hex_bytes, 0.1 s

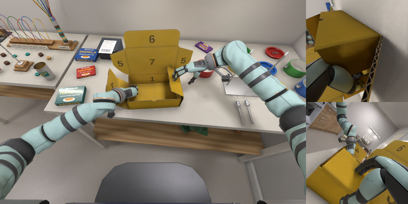R 129 445 389, -36 93 0, -93 -36 0, 63, tips 13 1 105, 18 76 105, 3 77 105. L -111 521 400, -19 60 78, -97 -1 -22, 0, tips 11 -31 104, 20 -40 105, 3 -42 105. Base. Head 0 52. Camera 552, 0 85 53, 100 0 0

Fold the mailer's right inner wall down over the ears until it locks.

8068418A58397F980D35F800800800800800800800800800800800800800800800FFF800800800800800800800800800800800800800800
